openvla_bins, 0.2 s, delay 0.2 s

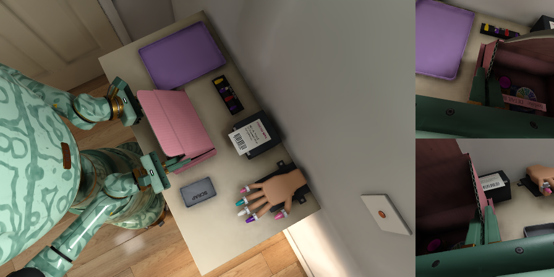R -65 61 789, 89 -38 26, 44 88 -18, 2. L -163 -117 814, 71 -24 66, 48 85 -21, 2. Base. Camera 897, 0 -21 -98

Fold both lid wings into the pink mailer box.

128 128 128 128 128 128 0 128 128 127 128 128 129 52 128 128 128
